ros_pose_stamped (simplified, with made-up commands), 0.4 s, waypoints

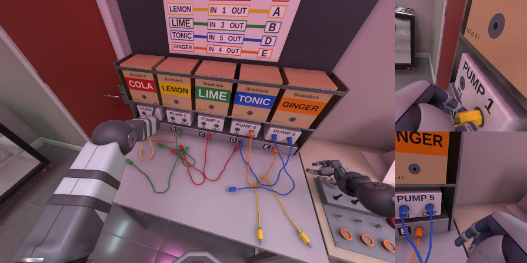R 408 -414 191, 52 37 -77, 57 -82 -1, 17, tips 13 19 105, 13 59 105, 6 36 62, -8 34 56. L 770 248 128, 80 -29 -52, -23 -96 17, 3, tips 12 -32 102, 12 -57 106, 5 -37 56, -8 -35 49. Base. Head 0 45. Camera 133 -1 651, 71 0 -71, 0 -100 0
right_pose: {position: {x: 0.4085, y: -0.4140, z: 0.1913}, orientation: {x: -0.897, y: -0.281, z: -0.323, w: 0.104}}
right_gripper: {position: 0.0167}
right_thumb: {thumb_x: 0.0127, thumb_y: 0.0186, thumb_z: 0.1046}
right_index: {index_x: 0.0132, index_y: 0.0595, index_z: 0.1051}
right_middle: {middle_x: 0.0056, middle_y: 0.0365, middle_z: 0.0623}
right_ring: {ring_x: -0.0082, ring_y: 0.0336, ring_z: 0.0558}
left_pose: {position: {x: 0.7702, y: 0.2481, z: 0.1279}, orientation: {x: 0.871, y: -0.062, z: 0.470, w: 0.132}}
left_gripper: {position: 0.0029}
left_thumb: {thumb_x: 0.0119, thumb_y: -0.0315, thumb_z: 0.1021}
left_index: {index_x: 0.0123, index_y: -0.0571, index_z: 0.1058}
left_middle: {middle_x: 0.0054, middle_y: -0.0369, middle_z: 0.0560}
left_ring: {ring_x: -0.0080, ring_y: -0.0348, ring_z: 0.0492}
base: {forward: 0.0000, left: 0.0000, turn_left: 0.000}
head: {pan: 0.001, tilt: 0.785}

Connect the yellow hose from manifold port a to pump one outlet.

right_pose: {position: {x: 0.4086, y: -0.4144, z: 0.1910}, orientation: {x: -0.897, y: -0.281, z: -0.324, w: 0.105}}
right_thumb: {thumb_x: 0.0126, thumb_y: 0.0188, thumb_z: 0.1046}
right_index: {index_x: 0.0131, index_y: 0.0593, index_z: 0.1051}
right_middle: {middle_x: 0.0056, middle_y: 0.0362, middle_z: 0.0618}
right_ring: {ring_x: -0.0082, ring_y: 0.0336, ring_z: 0.0557}
left_pose: {position: {x: 0.7652, y: 0.2537, z: 0.1290}, orientation: {x: 0.871, y: -0.069, z: 0.467, w: 0.136}}
left_gripper: {position: 0.0188}
left_thumb: {thumb_x: 0.0126, thumb_y: -0.0177, thumb_z: 0.1047}
left_index: {index_x: 0.0128, index_y: -0.0601, index_z: 0.1049}
left_middle: {middle_x: 0.0054, middle_y: -0.0366, middle_z: 0.0610}
left_ring: {ring_x: -0.0090, ring_y: -0.0342, ring_z: 0.0578}
base: {forward: 0.0002, left: 0.0000, turn_left: -0.001}
